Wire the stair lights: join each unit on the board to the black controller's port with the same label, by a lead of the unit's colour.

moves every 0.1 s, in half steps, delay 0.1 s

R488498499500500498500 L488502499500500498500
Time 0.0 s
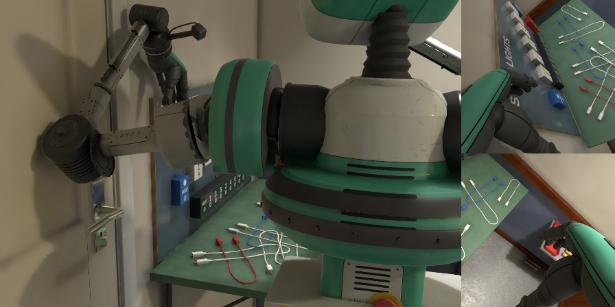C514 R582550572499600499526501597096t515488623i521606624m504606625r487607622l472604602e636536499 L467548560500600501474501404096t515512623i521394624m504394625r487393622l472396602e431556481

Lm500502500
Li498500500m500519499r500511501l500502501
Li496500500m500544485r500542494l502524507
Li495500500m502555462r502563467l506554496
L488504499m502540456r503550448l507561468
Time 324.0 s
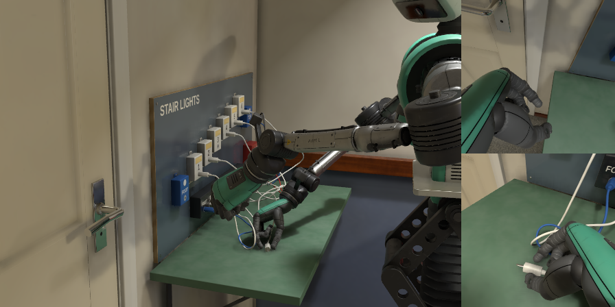C514 R525647593496581441400501508009t516530624i515565625m506543574r490540566l478539559e612574668 L499599531507580560597480514014t515474625i515433625m507457574r490460566l479461559e576538443

Rt499503500i500497500
R502506500t499504500i500496500
Rt499504500i500496500
Ri500496500
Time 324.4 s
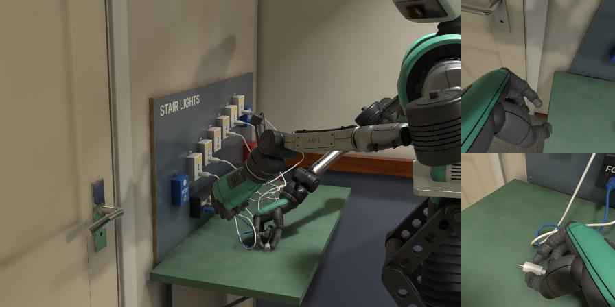C514 R525647593496581441400500508005t517532624i516561625m506543574r490540566l478539559e612574668 L499599530507580560597480514014t515474625i515433625m507457574r490460566l479461559e576538443

Rt498504500i500496500
Rt498502500i500495500
Rt499504499i501496499
Rt500511497i502490497m500500498r500500498l501500498
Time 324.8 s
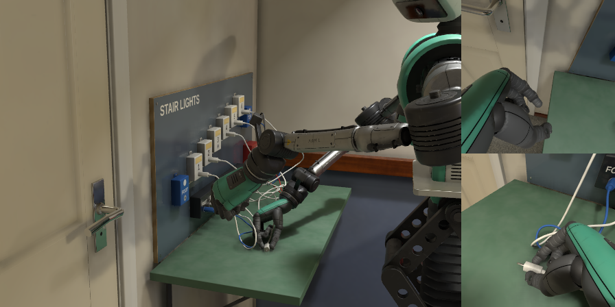C514 R525647593495581441400500508003t516533625i516559626m506543574r490540566l478539559e612574668 L499599531507580560597480514014t515474625i515433625m507457574r490460566l479461559e576538443

Rt500517495i503485495m500500497r500500497
Rt500517495i502485495m500500497l501501497
Rm500500497r500500497
Ri502485494m500500497r500500497l501500498
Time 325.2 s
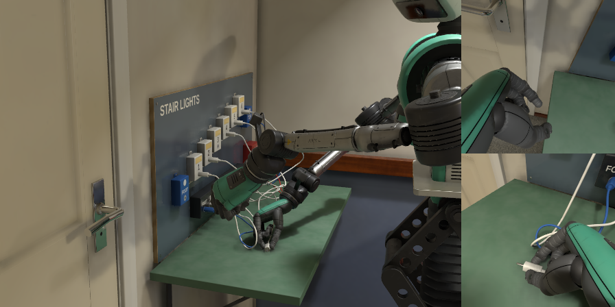C514 R525647593496581441400501508001t517535625i516558626m507544571r490540563l479540556e612574668 L499599531507580560597480514014t515474625i515433625m507457574r490460566l479461559e576538443

R502504502m500500497r500500497l500500498
R508492503
R518476504500502498500m500500497r500500497l500500498
R535444511497512494500t500514495i501487495m500500497l500501498
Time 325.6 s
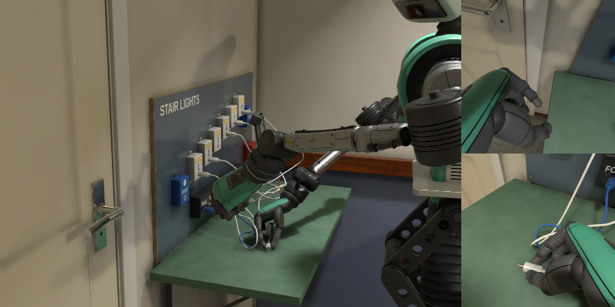C514 R527645593496581441400501509001t515535625i517558625m507544568r490540559l479540554e614574669 L499600531508580560597480514014t515474625i515433625m507457574r490460566l479461559e576538443

R550416521495526487500t501510497i501491497m500500497r500501498l500501498e558478540
R555404531490540481500t501509498i501492498m500501497e564472540
R548404541486550477500t501511497i501491497l500501499e559468536
R529406551486554475500t501512496i502489496r499501499l500501499e541462532
